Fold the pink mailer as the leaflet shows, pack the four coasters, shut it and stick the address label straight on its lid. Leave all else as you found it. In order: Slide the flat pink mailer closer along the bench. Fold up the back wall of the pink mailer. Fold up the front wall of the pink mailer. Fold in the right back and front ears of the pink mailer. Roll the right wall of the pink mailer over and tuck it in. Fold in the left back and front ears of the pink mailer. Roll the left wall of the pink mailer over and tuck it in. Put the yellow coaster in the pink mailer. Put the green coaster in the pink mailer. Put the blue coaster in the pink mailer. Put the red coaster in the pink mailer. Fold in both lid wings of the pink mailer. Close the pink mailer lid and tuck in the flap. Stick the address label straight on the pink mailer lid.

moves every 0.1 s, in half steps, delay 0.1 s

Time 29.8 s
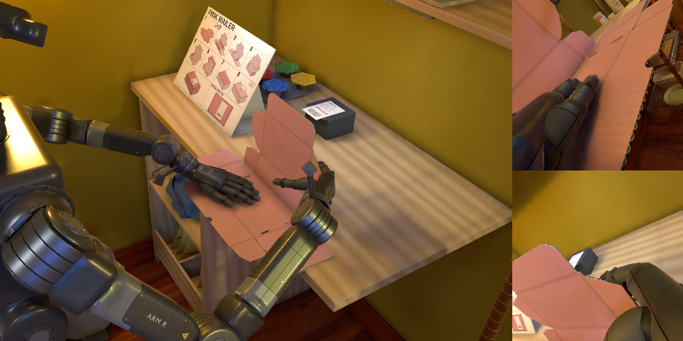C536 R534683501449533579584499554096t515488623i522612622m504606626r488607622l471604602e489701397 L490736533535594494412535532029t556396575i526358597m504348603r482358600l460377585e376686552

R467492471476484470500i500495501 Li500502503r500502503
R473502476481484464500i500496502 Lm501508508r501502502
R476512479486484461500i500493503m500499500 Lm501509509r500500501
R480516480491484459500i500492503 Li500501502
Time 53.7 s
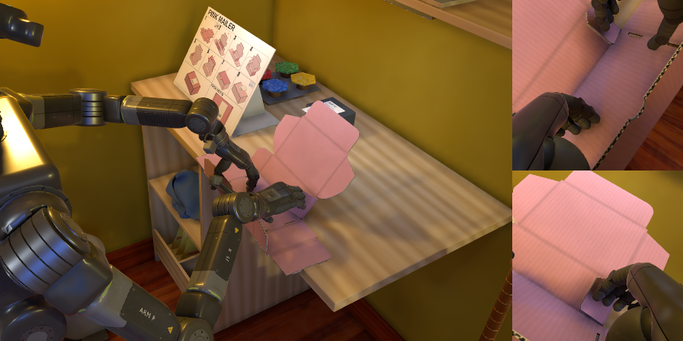C536 R527714509526587543572453552059t515509624i521582625m504585625r488585622l472586609e478708404 L495719534485599496402485490080t515501624i521406625m504405625r488405621l472404607e403672553

R553446494492490509500
R532466497i501502501
Ri500501500 Lm499481500
hold
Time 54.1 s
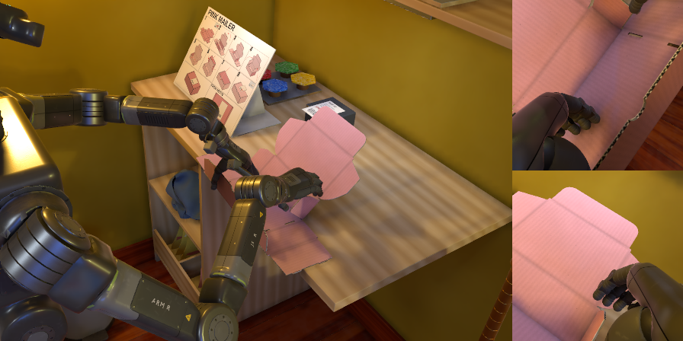C536 R536704509520589540570458558060t515509624i521584625m504585625r488585622l472586609e489700405 L495719534485599496402485490080t515501624i521406625m504406625r488405621l472404607e403672553

hold
Lm499482500
Lt501500500
R506504502
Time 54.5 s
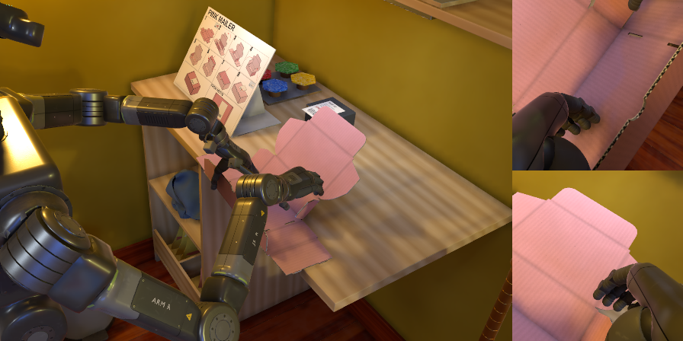C536 R536704508520589540570459558060t515509624i521584625m504585625r488585622l472586609e489700405 L495719534485599496402485490080t515501624i521406625m504406625r488405621l472404607e403672553

R507506504
R509508505 Lt500499500
hold
Lt499499500
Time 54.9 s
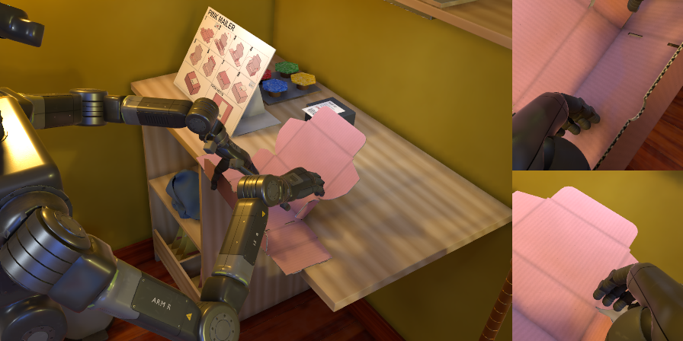C536 R537705509520589540571459558060t515509624i521584625m504585625r488585622l472586609e489700405 L495719534485599496402485490080t516501624i521406625m504406625r488405621l472404607e403672553

Lm499482500
hold
Rt500501500i500499500m500499500r500499500l500499500
R496498496499500501500t500507500i500493500m500493500r500493500l500493500 Lm499483500
R484492488497502500500t500512500i500488500m500488500r500488500l500488500
R472488480496502502500t500512500i500488500m500488500r500488500l500489500 Lm499483501
R469486478496502502500t500510500i500488500m500488500r500488500l500489500
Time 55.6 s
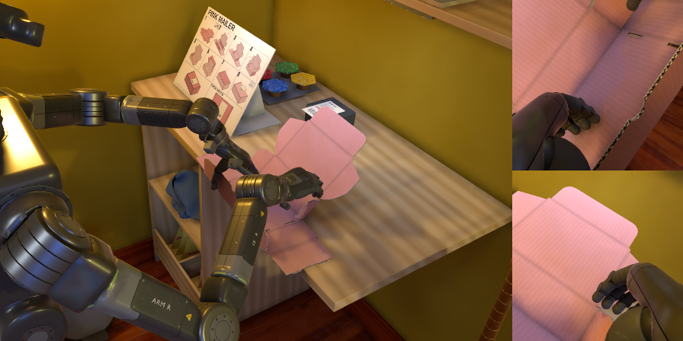C536 R535704508520590540571459558047t515515624i521578625m504578625r488578622l472579609e489700404 L495719534485599496402485490080t515501624i521406625m504406625r488405621l472404607e403672553

R469486478496502502500t500509500i500488500m500488500r500488500l500488500
R469488478496504502500t500510500i500495500m500495500r500495500l500495500
R469488478t500503500i500495500m500495500r500495500l500495500
R470488476496502502500t500504500m500497500 Lt499500501
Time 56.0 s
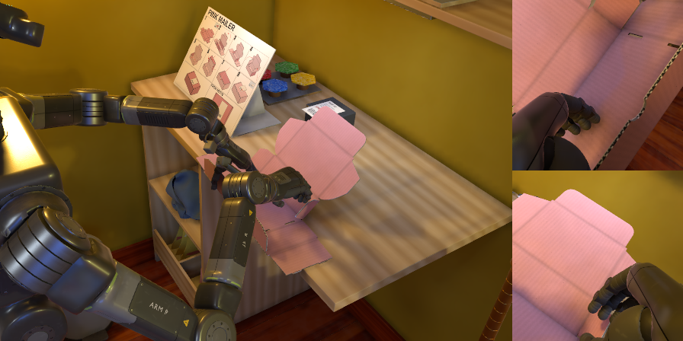C536 R528701503520591537572461557021t515528625i521564625m504564625r488564622l472566609e487702402 L496719534486599496402485490080t515501624i521406625m504406625r488405621l472404607e403672553

R472490475496502502500t500505498i500497499m500498499
R472490475496502502500t500501500i500499500m500499500
R470490473496502502500t500504499i500498500m500499500 Lt500501500m499485500l500498499
R471492469496502502500t501514496i500492498m500496499 Lt501494501i500504501m500498501r500505500l500502501
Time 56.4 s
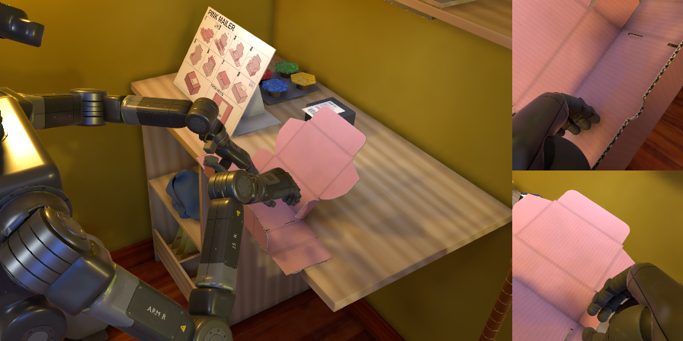C536 R522699498520591535573462557013t515533624i521561625m504561625r488562622l472563609e486703399 L495719534486599496402485490081t514502625i521406625m504406625r488405621l472404607e403672553

R470494465499504501500t500499500i501500500m500499500 Lt501484501i500509501m500504500r500506500l500506502
R471494461t500496502i500503501 Lt501474500i500513500m500507500
R471494458499504501500m500502501e495506466 L494528500t501481499i500510500
R472496456 L490528499t501490499m500505500r500503500l500503501
